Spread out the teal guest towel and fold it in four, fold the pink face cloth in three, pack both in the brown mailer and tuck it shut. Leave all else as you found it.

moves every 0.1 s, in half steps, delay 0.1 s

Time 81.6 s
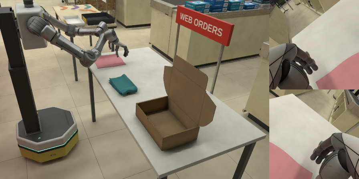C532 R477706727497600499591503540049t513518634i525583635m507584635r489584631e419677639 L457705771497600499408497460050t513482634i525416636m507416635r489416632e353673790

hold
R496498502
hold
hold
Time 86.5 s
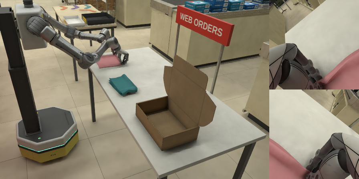C532 R481722726496600499593504538001t516535634i525551635m507553636r489552632e415681640 L461722775496600499408496462002t516465634i525447635m507447636r489448632e352676787

R475470490t502522493 L475468490t502478493m499508496
R477472490t502523493 L477470490t502478493
R486482495t502523493 L485482493t502478493
Rt502523493 Lt502478493
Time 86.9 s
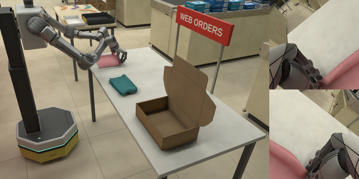C532 R477717724497600499593503538001t516535634i525551635m507553636r489552632e415682637 L457716774497600499408497462002t516465634i525448635m507447636r489448632e350677789

Rt502523493i496490496 Lt502478493
Rt502523492 L500500500500502500500t502478493
Rt502523492i497489495 Lt502478493
Rt502522492 Lt502478493
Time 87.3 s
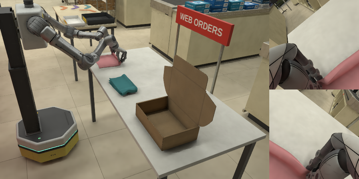C532 R477716725497600499593504538001t516536635i524552635m507553636r489552632e415682637 L457717774497600499407497462002t516465635i525447635m507447636r489448632e350677790

Rt502522492 Lt502478493
Rt502522492 Lt502478493
Rt502522493i495490496 Lt502478493
R491492498t502522493 L491492498501498498500t502478493e501496506
R479480494500498497500t502522492e503498487 L479480494t502478493
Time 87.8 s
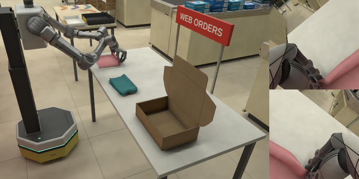C532 R477716724497600499593504538000t516535635i526550634m507554636r489552632e415682637 L457716774497600499407497462002t516465635i525447635m507447636r489448632e349677790

R463476489501496496500t502523492 L461476488501496496500t502478493
R448480485502494494500t502523492 L442480483501496496500t502478493
R444500484t502523492 L438500482502496497500t502478492
R451524488t502523492 L447522484t502478492
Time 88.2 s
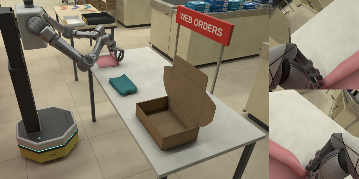C532 R469713722500600500592500540000t516535635i525550634m507553636r489552632e413685631 L448712771500600500408500460002t516465635i526447635m507447636r489448632e342680793

R466536491t502523492 L461536488t502478492
R481532495t502523492 L478534493t502478492
R490520497t502520493i497493497m499494496r500502500 L490520497t502481494i497510496m499506497r500498500
Rt500508497i500506501m500505499r500509500 L496508499t500492497i499497500m499495499r500491500
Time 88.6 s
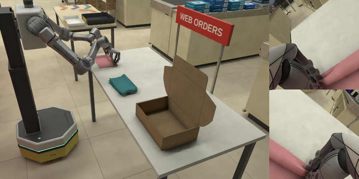C532 R463719721500600500591500540000t516535635i525550634m507553636r489552632e409689629 L441719769500600500409500459002t516465635i526447635m507447636r489448632e337684792

Rt499495499i501520502m500520501r500519501 Lt499505499i500483501m499482499r500480501
Rt498490499i501523501m500523501r500523501 Lt498510500i501479500m500476501r500477501
Rt498487500i500523499m500517499r500514499 L498498499t498513500i499480499m500483499r500486499
Rt499493500i498517497m500509498r500507499 Lt499507500i499490499m500493499r500494499
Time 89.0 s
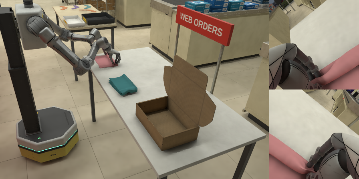C532 R463719721500600500591500540025t515529634i526569636m506572636r489573632e409689629 L441720769500600500409500459026t515471634i526430636m507426636r489427632e337684792

Ri498511498m500505499 Lt500502500i499497500m500500499
hold
hold
Ri501496501 Li500501500
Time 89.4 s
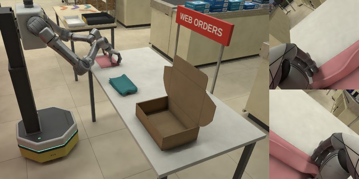C532 R463720721500600500591500540039t514525634i524583634m506579635r489576631e409689629 L441719769500600500409500459035t514475634i525424635m507424635r489424631e337684792

Ri501493502m500499501
Rt500506499i501500501m500501500r500501500
Rt501514498i500497500m500497500
Rt502521495i499493498m500494498r500499500
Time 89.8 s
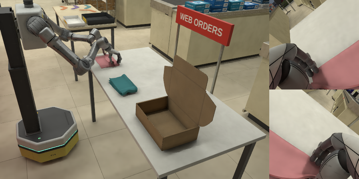C532 R463719721500600500591500540035t515528633i525580635m506578635r489577631e409689629 L441719769500600500409500459034t514475634i525424635m507424635r489424631e337684792

Rt501516496m500494499
Rt500510497i500494499m500495499r500496500
R494498498t498497502i500500501m500498501r500496500 L494498498
R486498495t498493503i501502501r500496500 L486498495
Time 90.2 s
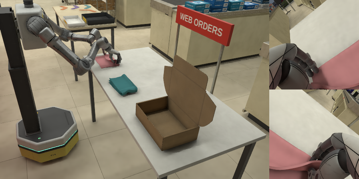C532 R463720721500600500591500540009t518546629i524571634m506572634r489574631e409689629 L441719769500600500409500459034t514475634i525424635m507424635r489424631e337684792

R476494489t498492503i500503501r500497500 L476494489
R465488483r500497500 L464488485
R462472483t499497501 L462472483e486498512
R468450485t498490502i501499501m500502501r500503500e507492491 L468450485
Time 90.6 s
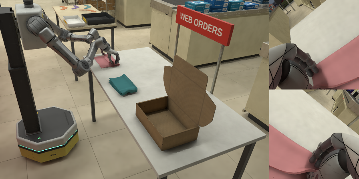C532 R457718718500600500591500540018t517538633i524574635m506571635r489570631e406691626 L436718767500600501409500459034t514475634i525424635m507424635r489424631e333686793

R462446483501500498500t498488502i501501501m500504501r500506500 L462446481500500500500t499503500i500496500m500496500r500496500
R440462473501500496500t498487501i500505501m500507501r500509500 L440462473500500497500t499507500i500492500m500493500r500492500
R417482463501500496500t498489500i500508500m500509500r500510500 L417482463501500496500m500493500
R407490460501500496500t499491500i500508500m500508500r500509500 L408492459504500495500
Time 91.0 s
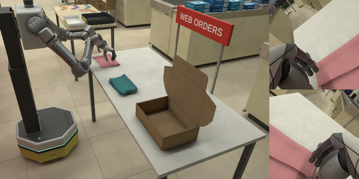C532 R448710714502600501591497540036t514525635i525577636m506577636r489577631e403693621 L426710763502600501409502459044t514479634i525419635m507419635r489418631e327687795

R419496465r500505500e467522467 L418498462502502497500
R444500474501500498500 L442502473501502498500r500499500
R470502487 L468502485
R486502495
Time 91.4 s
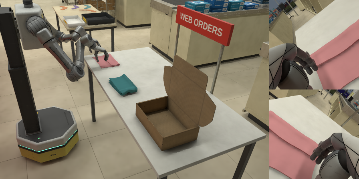C532 R433709708505600503591494540049t513518634i525583636m507583636r489584631e397697616 L412709756506600502409506460049t513482634i525417635m507416635r489416631e319691794

hold
hold
hold
hold
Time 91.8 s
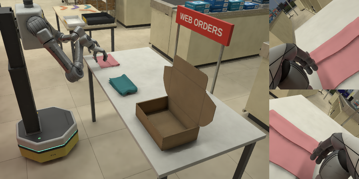C532 R432709707504600502591495540049t513518634i525584636m507583636r489584631e397697616 L411709756505600502409505460049t513482634i525417635m507416635r489416631e319691794

hold
L500498497
Le505496504
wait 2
R505516496498498499500 L501516496500498500500
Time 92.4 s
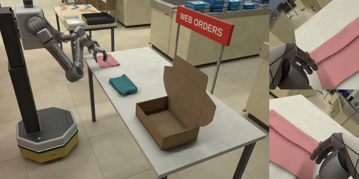C532 R432709707504600502591495540049t513518634i525584636m507583636r489584631e397697616 L411709756505600502409505460049t513482634i525417635m507416635r489416631e319691794

R512536497498496499500 L505536494500496500500
R516554495500496500500 L509554492500496500500
R516560495 L511558493500496500500
R509548495503498500500 L505546494
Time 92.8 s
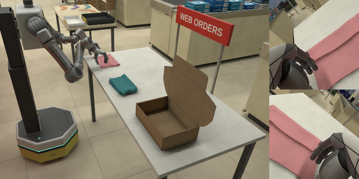C532 R435717707504600502591495542049t513518634i525584636m507583636r489584631e395698612 L413717755504600502410505458049t513482634i525417635m507416635r489416631e318694791

R501528498 L500528497e494504498
L498512499
R497508500
Rt501505500i500495500m500496500r500496500 Lt500497500i500504500m500504500r500504500
